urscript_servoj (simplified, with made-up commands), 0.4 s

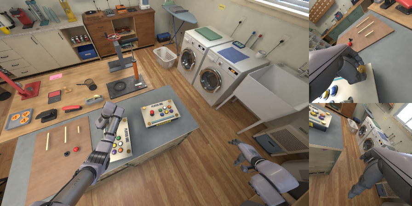R joints -30 65 126 28 -50 44, 399 -420 194, 0 0 -100, 100 0 0, 96, tips 15 -12 123, 26 105 124, 5 106 125, -16 106 122, -40 102 103. L joints 23 11 64 -20 -111 125, 442 458 73, 0 0 -100, 70 -71 0, 25, tips 15 -26 124, 22 -66 126, 5 -66 125, -11 -40 66, -27 -38 59. Torso joints 775. Base. Head 11 57. Camera 228 14 855, 53 11 -84, 20 -98 0
right: servoj([-0.5167, 1.1327, 2.2066, 0.4866, -0.8784, 0.7735])
right: rq_move(0)
right: set_thumb([0.015, -0.012, 0.123])
right: set_index([0.026, 0.105, 0.124])
right: set_middle([0.005, 0.106, 0.125])
right: set_ring([-0.016, 0.106, 0.122])
right: set_little([-0.040, 0.102, 0.103])
left: servoj([0.4090, 0.1902, 1.1165, -0.3408, -1.9323, 2.1770])
left: rq_move(188)
left: set_thumb([0.015, -0.026, 0.124])
left: set_index([0.022, -0.066, 0.126])
left: set_middle([0.005, -0.066, 0.125])
left: set_ring([-0.011, -0.040, 0.066])
left: set_little([-0.027, -0.038, 0.059])
set_torso([0.775])
set_base([0.000, 0.000, 0.0000])
set_head([0.1997, 0.9993])

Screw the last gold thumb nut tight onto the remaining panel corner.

right: servoj([-0.5156, 1.1326, 2.2065, 0.4872, -0.8789, 0.7728])
left: servoj([0.2400, 0.1817, 1.3455, -0.4556, -1.7232, 1.7429])
left: rq_move(238)
left: set_thumb([0.015, -0.029, 0.124])
left: set_index([0.022, -0.061, 0.126])
left: set_middle([0.005, -0.060, 0.125])
left: set_ring([-0.012, -0.040, 0.066])
set_base([0.000, 0.000, 0.0002])
set_head([0.1974, 0.9998])
